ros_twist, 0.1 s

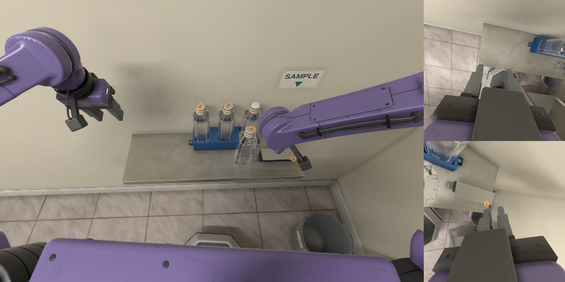R 446 -218 198, 39 -44 -81, 48 -65 59, 16. L 433 294 302, 21 2 -98, 8 -100 0, 44. Base. Head 3 59. Camera 118 4 705, 52 3 -85, 5 -100 0

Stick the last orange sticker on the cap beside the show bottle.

right_twist: {linear: {x: -0.042, y: -0.101, z: -0.131}, angular: {x: -0.51, y: -0.48, z: 0.64}}
right_gripper: {position: 0.016}
left_twist: {linear: {x: 0.000, y: 0.000, z: 0.000}, angular: {x: 0.00, y: 0.00, z: 0.00}}
left_gripper: {position: 0.044}
cmd_vel: {linear: {x: 0.000, y: 0.000}, angular: {z: 0.00}}
head: {pan: 0.00, tilt: 0.00}
